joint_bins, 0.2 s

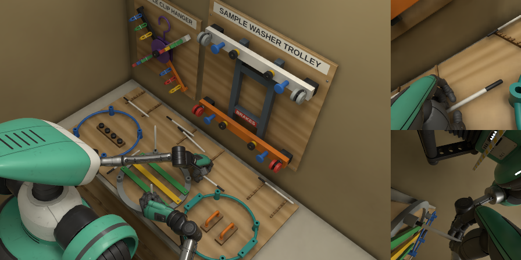R joints -4 39 -10 125 110 -66 -151, 343 -46 950, 57 79 -24, -80 59 5, 2, tips 12 38 124, 24 54 125, 7 55 125, -10 43 56, -22 42 51. L joints 49 0 -50 67 9 -68 54, 600 -66 828, 1 -15 -99, -100 -4 0, 8, tips 18 -30 107, 18 -63 108, 7 -43 74, -10 -40 66, -22 -39 59. Torso joints 274. Base. Camera -187 -659 2204, 51 43 -75, 69 -73 6

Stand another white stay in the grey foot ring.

129 129 130 132 129 128 133 0 128 128 128 128 128 128 128 128 128 128 128 128 128 128 128 128 128 128 129 128 128 128 26 128 128 128 128 128 128 128 128 128 128 128 128 128 128 128 128 128 128 128
